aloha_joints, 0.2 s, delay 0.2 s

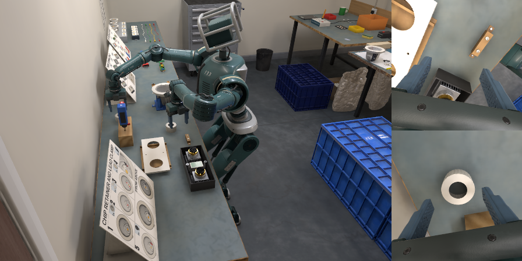R joints 100 16 -116 54 -68 77 124, 605 -148 79, 0 0 -100, -100 0 0, 76. L joints 116 52 -106 137 -76 82 9, 297 171 139, 0 1 -100, -96 -30 0, 76. Torso joints 325. Base. Camera 474 1422 971, -17 -80 -57, -98 21 0
[2.029, 0.911, -1.858, 2.399, -1.320, 1.432, 0.160, 0.69, 1.753, 0.273, -2.033, 0.950, -1.185, 1.350, 2.165, 0.69, 0.325, 0.000, 0.000, 0.000]

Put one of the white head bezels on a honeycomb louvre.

[1.895, 0.487, -1.821, 2.200, -1.388, 1.328, -0.022, 0.69, 1.751, 0.273, -2.033, 0.949, -1.186, 1.349, 2.164, 0.69, 0.326, 0.000, 0.000, 0.000]
